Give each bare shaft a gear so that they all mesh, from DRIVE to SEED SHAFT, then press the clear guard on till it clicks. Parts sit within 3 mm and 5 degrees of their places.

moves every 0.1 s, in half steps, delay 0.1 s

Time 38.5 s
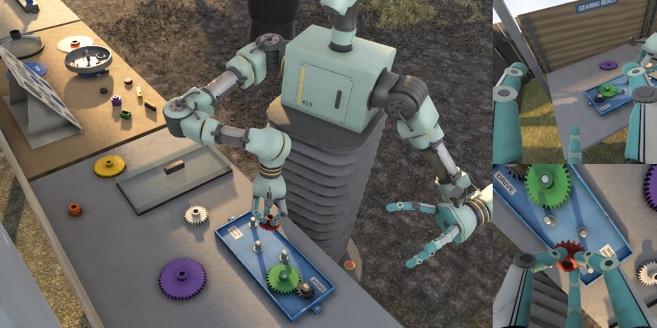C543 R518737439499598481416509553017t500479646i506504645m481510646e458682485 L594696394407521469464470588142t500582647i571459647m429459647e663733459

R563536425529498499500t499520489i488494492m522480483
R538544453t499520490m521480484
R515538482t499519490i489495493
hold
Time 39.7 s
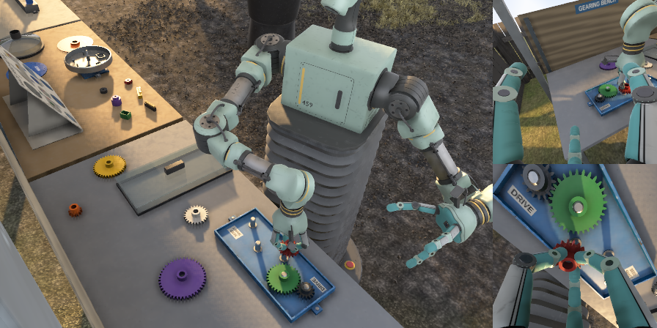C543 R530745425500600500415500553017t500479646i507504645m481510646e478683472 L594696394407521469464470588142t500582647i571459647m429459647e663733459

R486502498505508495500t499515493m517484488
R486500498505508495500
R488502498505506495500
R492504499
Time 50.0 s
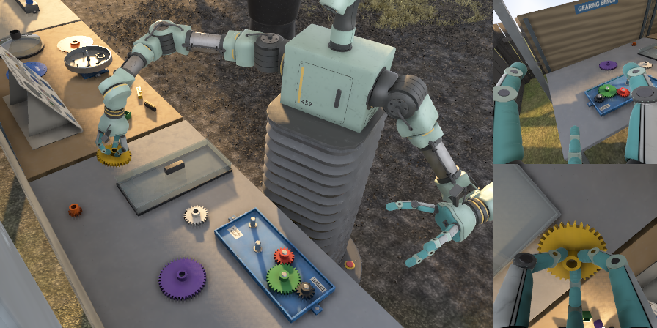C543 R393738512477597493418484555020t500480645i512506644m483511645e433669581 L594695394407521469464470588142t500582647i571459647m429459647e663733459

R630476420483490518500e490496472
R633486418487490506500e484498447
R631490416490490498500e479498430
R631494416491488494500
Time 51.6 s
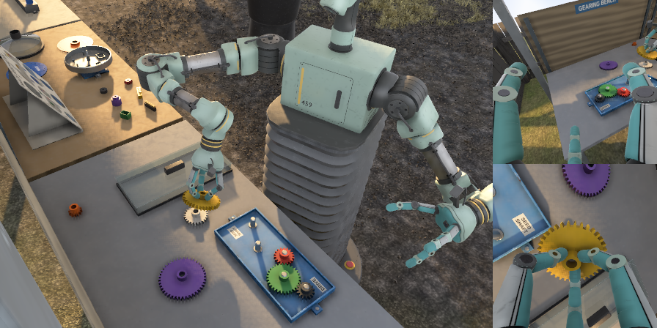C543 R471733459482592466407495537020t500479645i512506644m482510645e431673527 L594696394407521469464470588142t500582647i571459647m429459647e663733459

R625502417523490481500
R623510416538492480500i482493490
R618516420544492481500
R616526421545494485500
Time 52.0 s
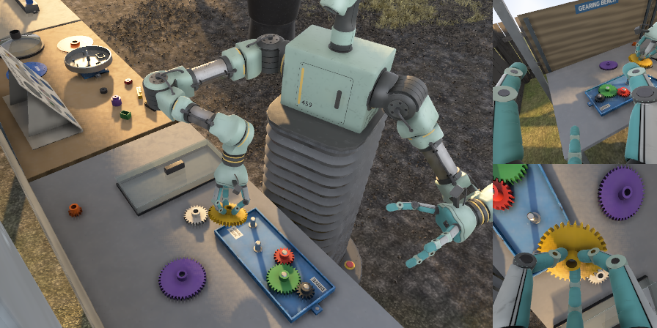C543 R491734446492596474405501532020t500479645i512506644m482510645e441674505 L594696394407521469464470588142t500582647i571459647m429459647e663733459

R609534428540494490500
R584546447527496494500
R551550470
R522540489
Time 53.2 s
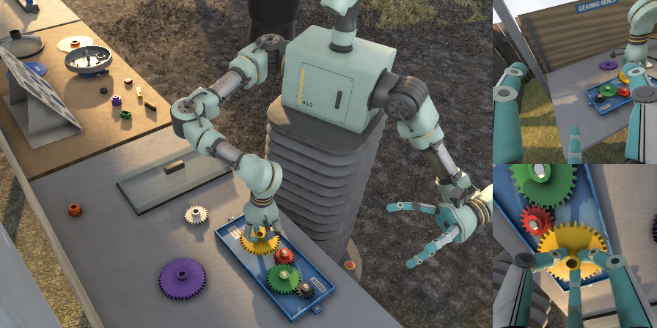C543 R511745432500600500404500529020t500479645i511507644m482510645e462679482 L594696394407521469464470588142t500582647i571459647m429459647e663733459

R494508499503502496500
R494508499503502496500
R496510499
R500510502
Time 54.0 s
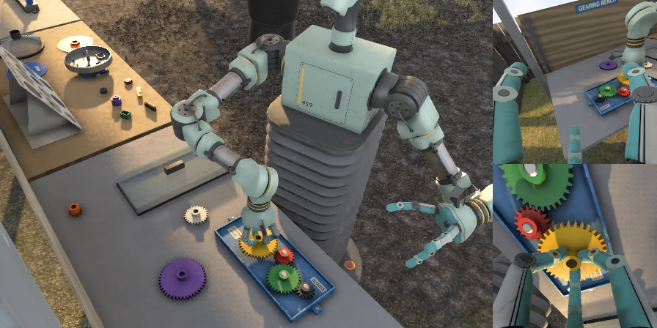C543 R510748432502600501405501530020t500479645i511507644m482510645e461681483 L594696394407521469464470588142t500582647i571459647m429459647e663733459

R500512502
R500512502i482494489m521486486
R500512502
R500512502
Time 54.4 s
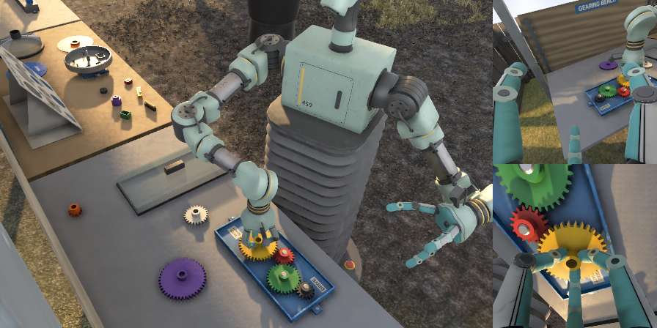C543 R510751432502600501405501530020t500479645i511507644m482510645e462683483 L594696394407521469464470588142t500582647i571459647m429459647e663733459

R500512502
R500512502
R500512502500498500500
R500510502
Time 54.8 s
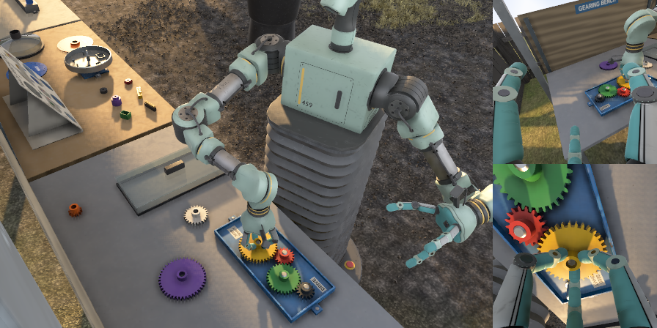C543 R510753432502600501405501530020t500480645i511507644m482510645e462684483 L594696394407521469464470588142t500582647i571459647m429459647e663733459

hold
Ri483493491m522486486
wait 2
Rt500508497i491496496m512493494
R500498502t500500499i500500499m501500500
Rt500498500i501501500m499501500
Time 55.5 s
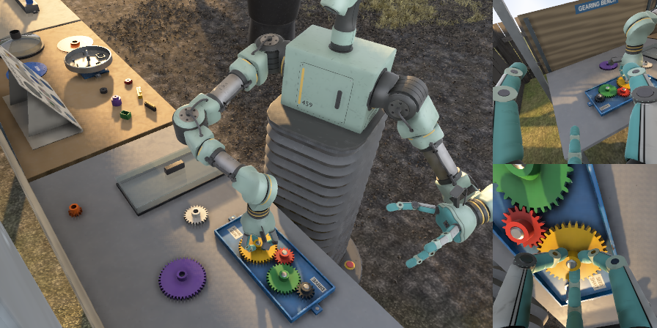C543 R510754432502600501404501530021t500479645i511507645m481510645e462685483 L594696394407521469464470588142t500582647i571459647m429459647e663733459

Rt500497500i502501500m498501500
R499496504t500497500i503502500m498501500
R499490504t500497500m498501500
R499472504t500499500
R497450506496500501500t500499501i507504501
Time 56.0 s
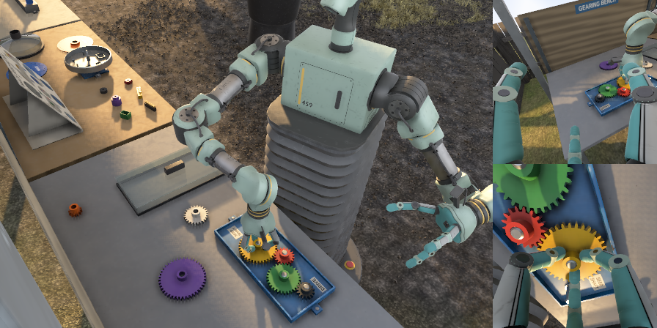C543 R510754432502600501404501530028t500475645i514509644m478512646e462685483 L594696394407521469464470588142t500582647i571459647m429459647e663733459

R487428516485500504500t500499501i508504502m499501501e471466518
R471418530472500508500t500498501i507503502m499501501
R450422545462502510500i505502501
R434438558458502511500m499501500
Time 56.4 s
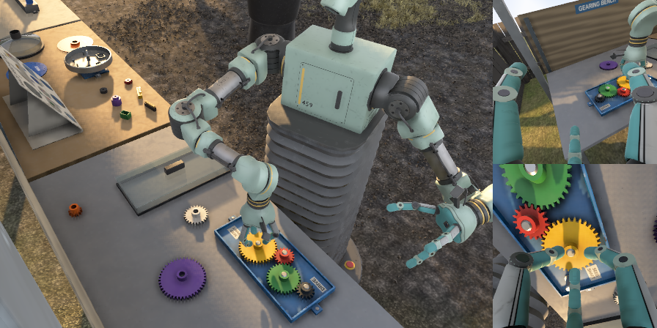C543 R510747432501600498404501529035t500474646i520513646m477513646e459680485 L594696394407521469464470588142t500582647i571459647m429459647e663733459

R418458572457502513500t500499500
R408476580459502514500
R399492585473502514500
R395500586486504514500
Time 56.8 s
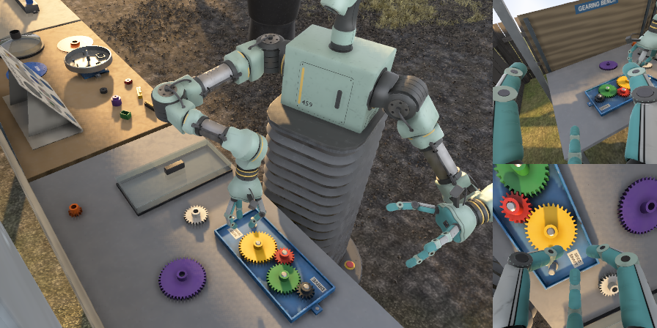C543 R499738440494597476405502530039t500473646i524514646m476514647e445676499 L594696394407521469464470588142t500582647i571459647m429459647e663733459

R393508586500504512500
R393514586504506513500
R395522584504504513500
R402526579500504512500
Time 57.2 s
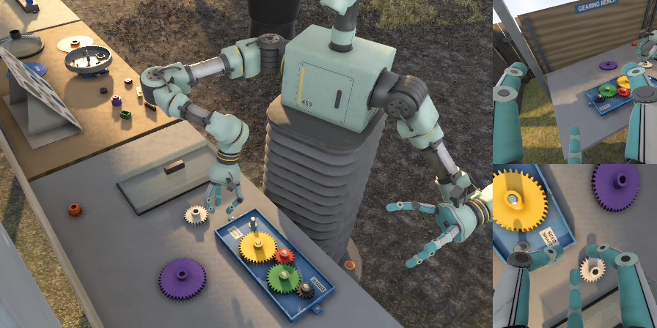C543 R481739455486594468405497532039t500472646i524514646m476514647e435674517 L594696394407521469464470588142t500582647i571459647m429459647e663733459

R420526568498502510500
R439524553497502508500
R462514532
R481508517
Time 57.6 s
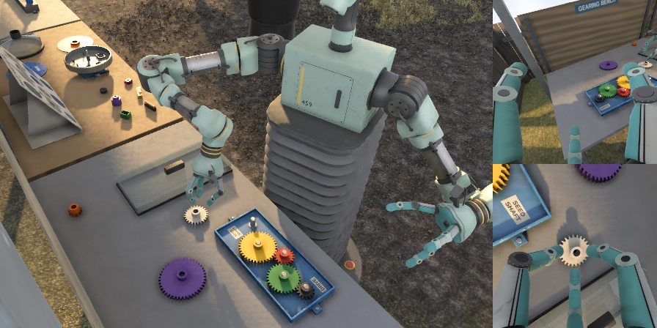C543 R467743466480593468406491534039t500472646i524514646m476514647e430675533 L594695394407521469464470588142t500582647i571459647m429459647e663733459

hold
hold
hold
hold
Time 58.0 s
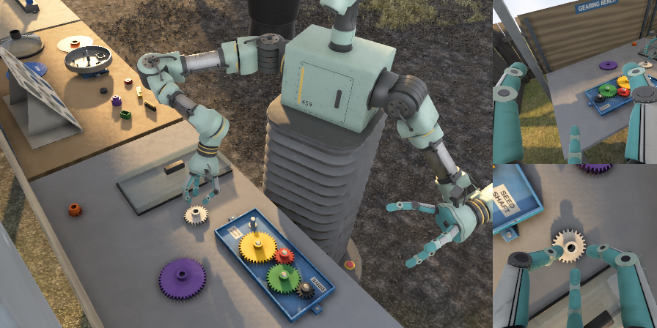C543 R465744468479592468406490534039t500472646i524514646m476514647e430676537 L594696394407521469464470588142t500582647i571459647m429459647e663733459

R498506500507500495500
R495514495516500488500
R492524489527500482500
R492528487534500477500
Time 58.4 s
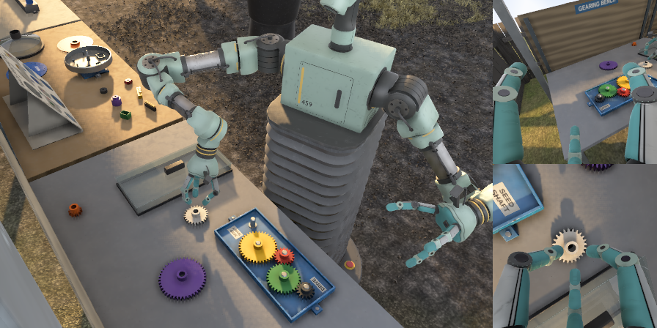C543 R464745467482594472406492533039t500472646i524514646m476514647e430676536 L594695394407521469464470588142t500582647i571459647m429459647e663733459

R492528487536500475500
R492528489536500475500
R493530491532500479500
R497532493525500484500t500503500i498499500m502498500
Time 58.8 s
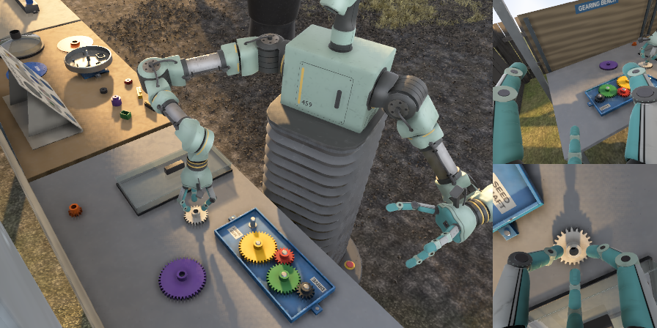C543 R463750465494599491405497532039t500472646i524514646m476514647e431676531 L594696394407521469464470588142t500582647i571459647m429459647e663733459

R498534498t500504499i494496498m506496498
R500534500507500495500t500502500i498499500m502499500
R500524502t500505498i493496497m508496497
Rt500499501i501501501m499501501
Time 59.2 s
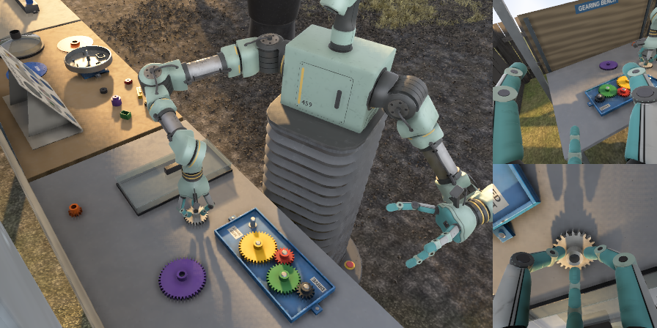C543 R463756465500600500405500532032t500475646i520512646m479512646e432678526 L594696394407521469464470588142t500582647i571459647m429459647e663733459

Rt500505498i493496497m507496497
Rt500501502i500500502m500500502
Rt500503501i499499501m502499501
R500498502t500499500m501500500
Rt500507496i490494495m510494495
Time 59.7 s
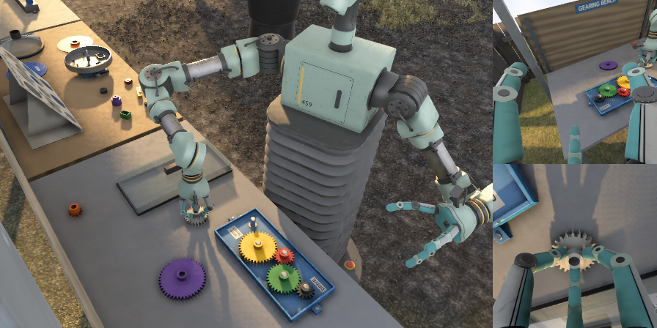C543 R463757465500600500405500532026t500479647i518510646m482510646e433679526 L594696394407521469464470588142t500582647i571459647m429459647e663733459

Rt500511494i485491491m515491491
Rt500508496i489494494m511494494
R500494502t500509496i488493493m513493493
R502474502t500510496
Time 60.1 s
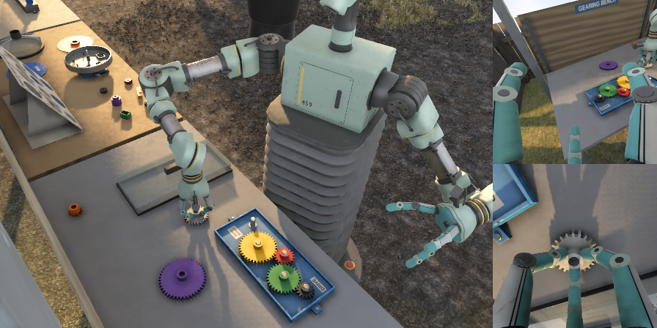C543 R463757465500600500405500532022t500480645i516509645m484509645e433680526 L594696394407521469464470588142t500582647i571459647m429459647e663733459

R504448503498500500500i487493493
R514414500489502504500m514493492
R529392499480504509500t500511495i487492493m514492492
R560390493469508513500t500512495i485491492m516491491
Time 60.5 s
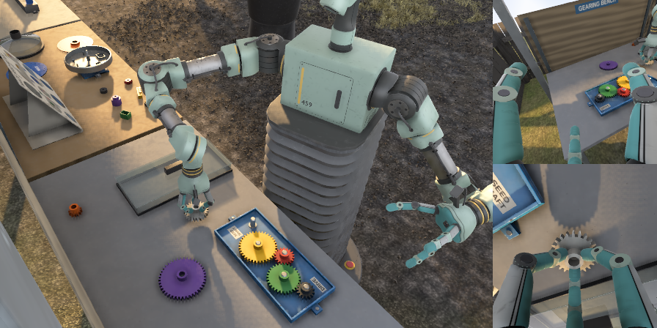C543 R464750465499600497405500533021t500480645i516509645m484509645e432676527 L594696394407521469464470588142t500582647i571459647m429459647e663733459

R589404490465510515500t500514494i483490490m517490490
R616434482472512508500t500515493i482490489m519490489
R631462477484512499500
R639484470506512491500
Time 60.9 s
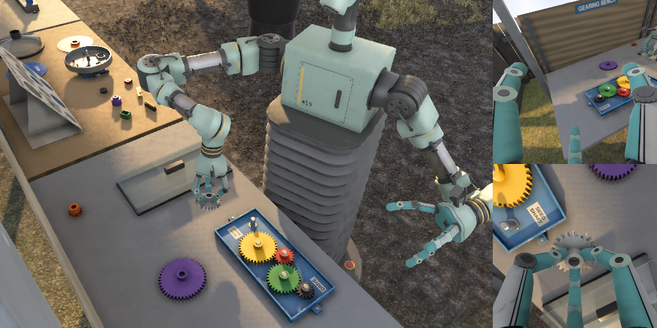C543 R477736462492598481407500538021t500480645i516509645m485509645e432670525 L594695394407521469464470588142t500582647i571459647m429459647e663733459

R641500470523510485500
R634520471533508485500e578534367
R624536473532508487500
R590550482524506492500
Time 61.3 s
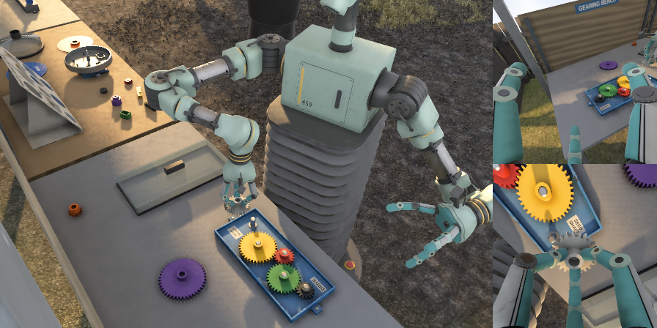C543 R498736457498600492410501543021t500480645i516509645m485509644e441672505 L594696394407521469464470588142t500582647i571459647m429459647e663733459

R554554491
R522540500
hold
hold
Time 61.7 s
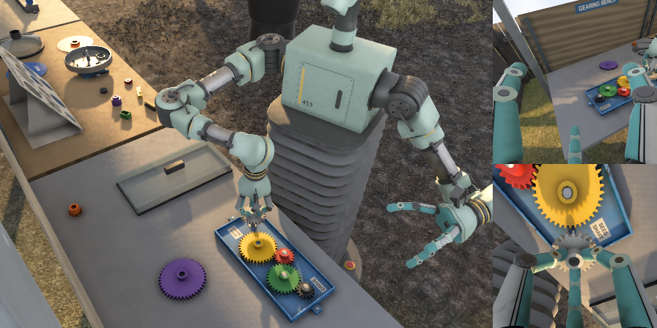C543 R508744455500600500411500545021t500480645i516509645m485509644e449679495 L594696394407521469464470588142t500582647i571459647m429459647e663733459

R500500502
hold
hold
R499500504
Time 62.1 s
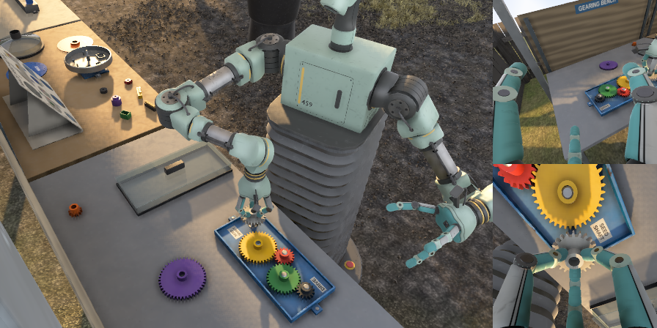C543 R508745455500600500411500545021t500480645i516509645m485509644e449680495 L594696394407521469464470588142t500582647i571459647m429459647e663733459

R499502504498498498500
R499506504498496498500
R499508504
R499510504498496498500
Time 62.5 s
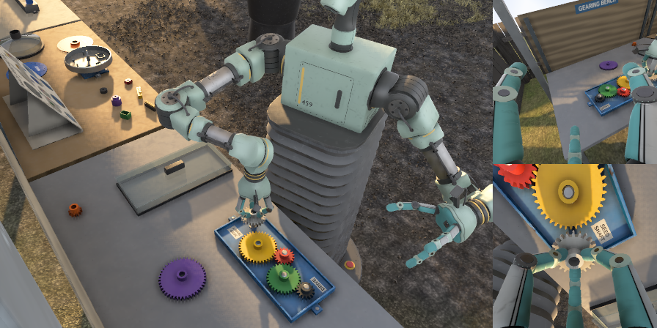C543 R508746455501600499410501544021t500480645i516509645m485509644e449681495 L594696394407521469464470588142t500582647i571459647m429459647e663733459

R499510504
R499512504
R500512502
R500512502
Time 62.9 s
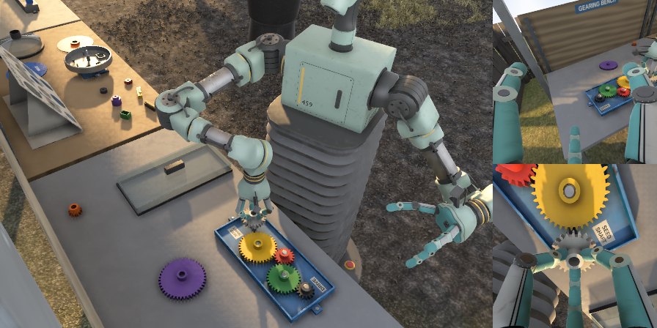C543 R508748455502600499410502542021t500480645i516509645m485509644e449682496 L594696394407521469464470588142t500582647i571459647m429459647e663733459

R500512502
R500512502
R500512502
R500512502
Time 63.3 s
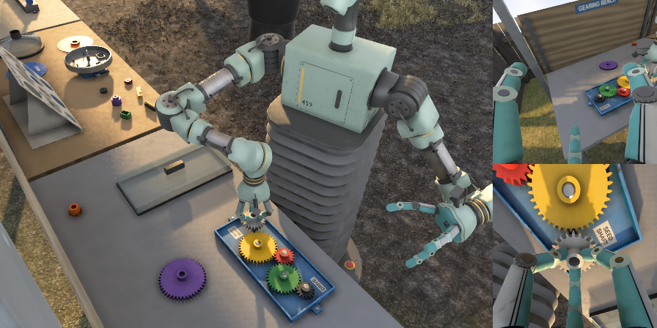C543 R508750455502600499410502543021t500480645i516509645m485509644e449683496 L594696394407521469464470588142t500582647i571459647m429459647e663733459

R500512502
R500514502
R500514502
R500514502500502500500
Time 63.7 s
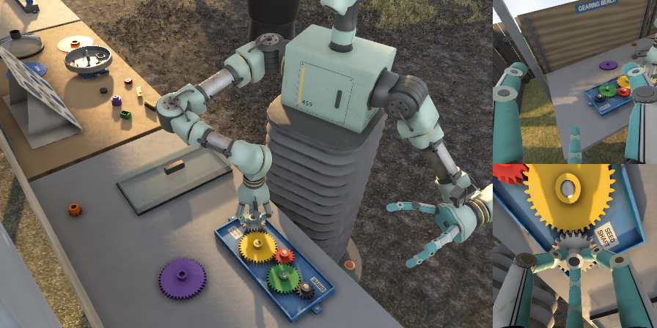C543 R508752455502600499410502543021t500480645i516509645m485509645e449685496 L594696394407521469464470588142t500582647i571459647m429459647e663733459

R500512502500506500500
R500510502500508500500m518489489
hold
hold
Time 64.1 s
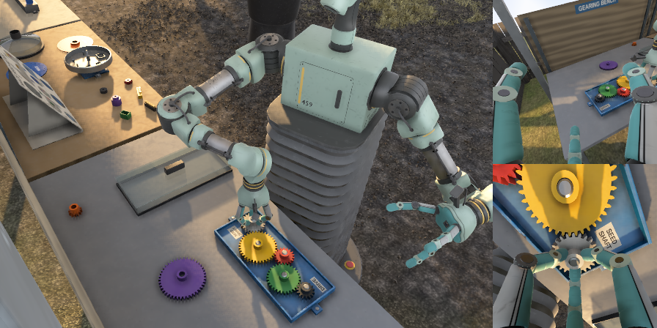C543 R508754455502600499411502545021t500481645i516509644m485509644e450687496 L594696394407521469464470588142t500582647i571459647m429459647e663733459

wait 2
Rt500507497i491495496m510494495
R500498502t500499500i499500500m501500500
Rt500498500i501501500m499501500
Rt500497500i502501500m498501500
R499496504t500497500i503501500m497501500
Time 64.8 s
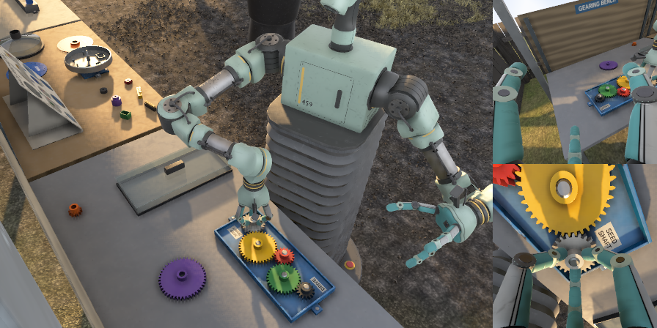C543 R508754455502600499411502546025t500478645i517510645m483510645e450687496 L594696394407521469464470588142t500582647i571459647m429459647e663733459

R499490504t500492501i508505501m492504501
R499470504t500483501i516509501m483510501
R495446507496500501500t500485501i515509501m485509501
R476424524487498504500t500490501
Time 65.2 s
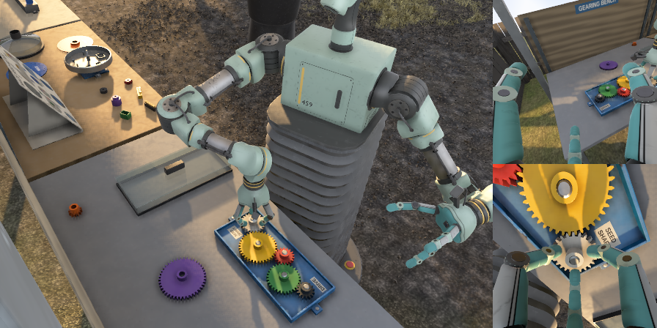C543 R508753455502600499411502546049t500466646i528516646m472516646e450686496 L594696394407521469464470588142t500582647i571459647m429459647e663733459

R448416546478498509500
R420422570476498510500t500498500m498501500
R399438585478498513500
R388456593
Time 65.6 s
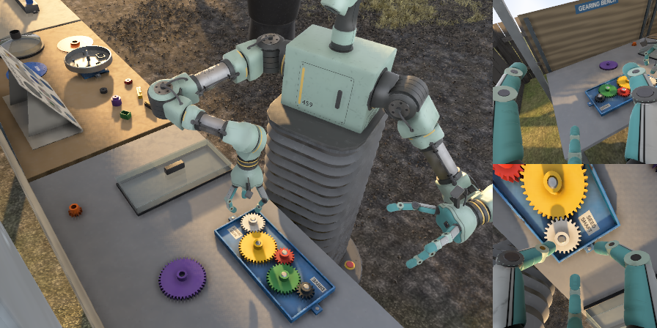C543 R500741461498599489411503545064t500460647i535520646m465520646e443678503 L594696394407521469464470588142t500582647i571459647m429459647e663733459

R383472597497498508500
R381482596505498505500
R381486598512496504500
R379490596511496506500
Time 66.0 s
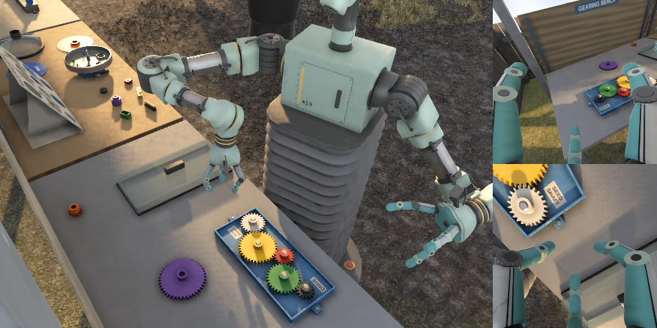C543 R482736476494599486410501544065t500459646i535520646m465520646e432671525 L594696394407521469464470588142t500582647i571459647m429459647e663733459

R379490598509496508500
R381494598506498511500
R381498598502498514500
R383504597499498518500
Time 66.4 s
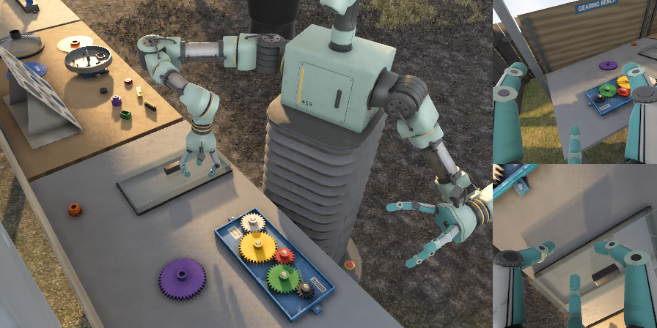C543 R463735491490599490409495542065t500459646i535520646m465520646e428667550 L594695394407521469464470588142t500582647i571459647m429459647e663733459

R388508591497498518500
R406508578497500516500
R427508563498500510500
R455506539499500506500
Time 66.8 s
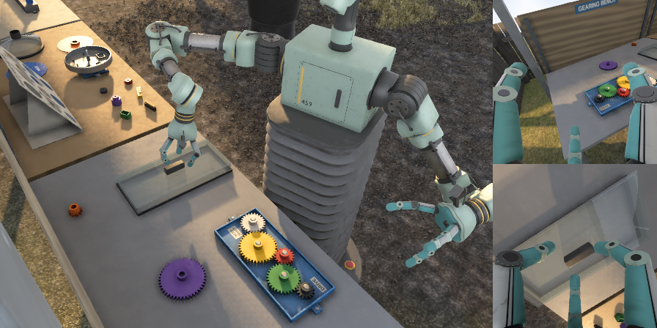C543 R447736503483598489410489541065t500459646i535520646m465520646e430667574 L594695394407521469464470588142t500582647i571459647m429459647e663733459

hold
hold
hold
hold
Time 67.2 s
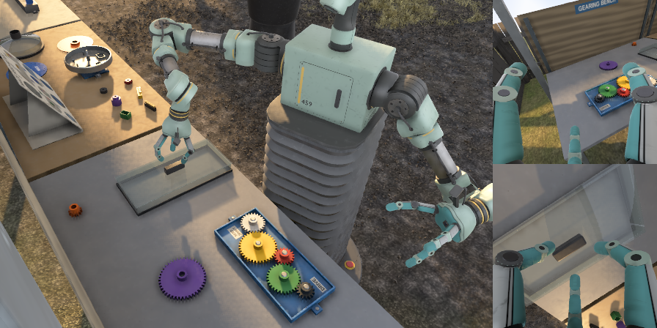C543 R441737508480597488410487541065t500459646i535520646m465520646e432668581 L594695394407521469464470588142t500582647i571459647m429459647e663733459

hold
R498508500503500492500
R494520497508500485500
R491532494514500476500
R489538492517500470500
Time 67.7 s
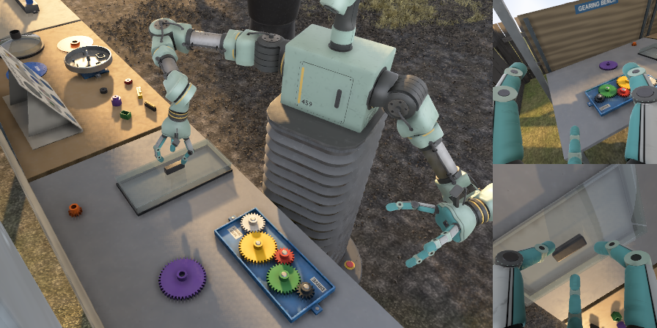C543 R441738508483598490410488541065t500459646i535520646m465520646e432668580 L594695394407521469464470588142t500582647i571459647m429459647e663733459

R491542492515500472500
R495542495511500480500
R498540498506500487500
R500536502
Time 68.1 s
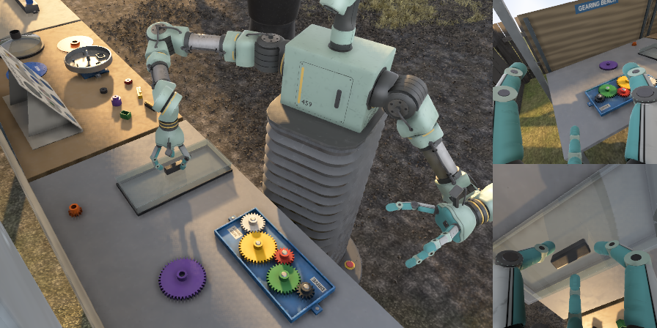C543 R440745507497600498409498540065t500459646i535520646m465520646e431669575 L594696394407521469464470588142t500582647i571459647m429459647e663733459

R502524502
hold
hold
Rt500504500i497498500m503498500
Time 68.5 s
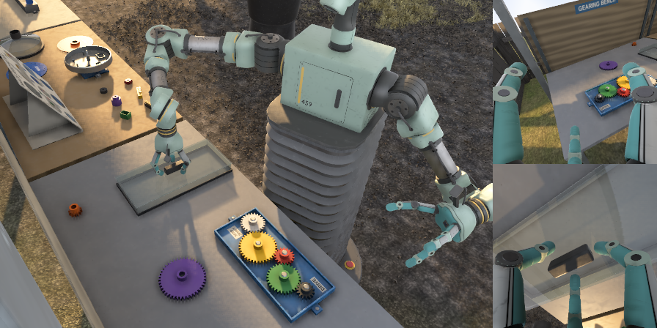C543 R440750507500600500409501541065t500459646i535520646m465520646e431671574 L594695394407521469464470588142t500582647i571459647m429459647e663733459

Rt500505500m504498500
Ri496498500m504498500
Rt500505500i496498500m504498500
Rt500505500m504498500
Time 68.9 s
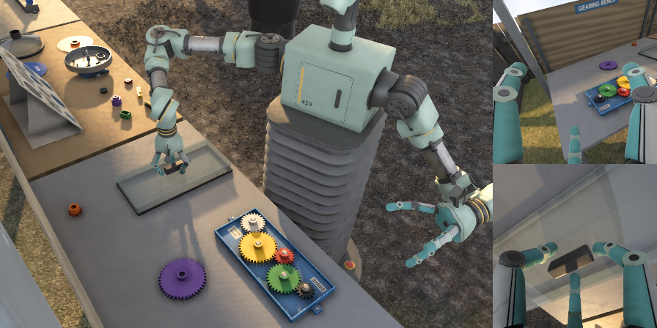C543 R440750507500600499409501540059t500463646i532519646m468519646e431671574 L594695394407521469464470588142t500582647i571459647m429459647e663733459

Rt500505500i497498500m504498500
Rt500505500i497498500m503498500
Rt500505500i501500500m503498500
Rt500504500m503498500
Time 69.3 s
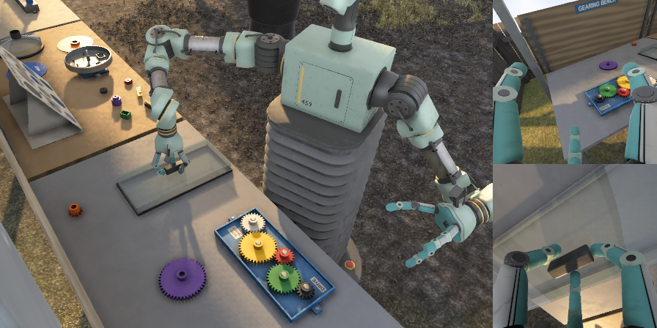C543 R440750507500600499409500540048t500469646i529517646m472516646e431671574 L594695394407521469464470588142t500582647i571459647m429459647e663733459

Rt500504500m503498500
Rt500504500m503498500
Rt500504500m503498500
Rt500504500m503498500
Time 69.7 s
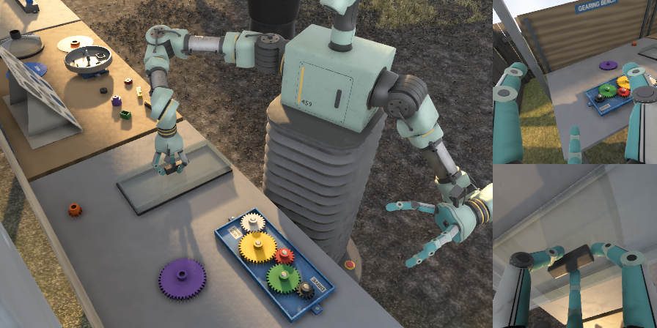C543 R440750507500600499409501541043t500475646i530517646m476514646e431671574 L594695394407521469464470588142t500582647i571459647m429459647e663733459

Rt500504500m503498500
Rt500504500m503498500
Rt500504500m503498500
Rt500499500m503498500
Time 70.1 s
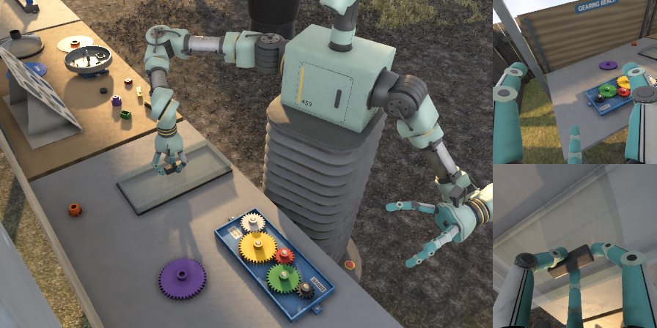C543 R440750507500600499409501541037t500479647i530517646m479512646e431671574 L594695394407521469464470588142t500582647i571459647m429459647e663733459

Rm503498501
Rm503498501
Rm504498500
Rt500505498i495497499m505497497
Rt500511496i487493496m512493493
R502494498t500511495i486492495m513492492
